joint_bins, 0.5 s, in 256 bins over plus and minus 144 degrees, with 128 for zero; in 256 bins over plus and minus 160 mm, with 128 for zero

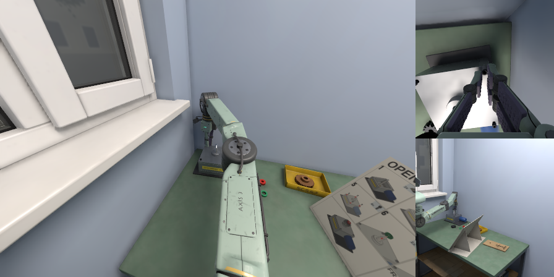R joints -1 102 -89 34 -82 99 -49, 885 229 103, 1 3 -100, 100 -8 1, 8. Torso joints 604. Base. Camera 242 27 537, 82 26 -51, 30 -95 0

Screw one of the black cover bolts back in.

129 128 128 131 129 127 161 35 128 128 128 128
